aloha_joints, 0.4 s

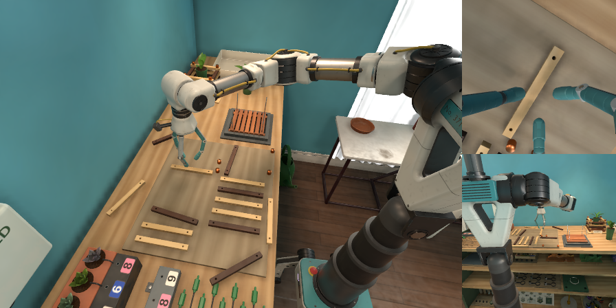R joints 71 34 -73 84 73 -94 142, 659 -195 64, 0 0 -100, -7 -100 0, 39, tips 0 -26 200, 22 13 200, -22 13 200. Torso joints 417. Base. Camera 461 407 721, 5 -70 -71, -99 -10 3
[1.247, 0.587, -1.283, 1.471, 1.282, -1.638, 2.473, 0.22, 0.000, -0.026, 0.200, 0.022, 0.013, 0.200, -0.022, 0.013, 0.200, 0.417, 0.000, 0.000, 0.000]

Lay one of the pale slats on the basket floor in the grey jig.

[1.238, 0.588, -1.287, 1.470, 1.275, -1.625, 2.472, 0.22, 0.000, -0.026, 0.200, 0.023, 0.013, 0.199, -0.022, 0.013, 0.200, 0.418, 0.000, 0.000, 0.000]
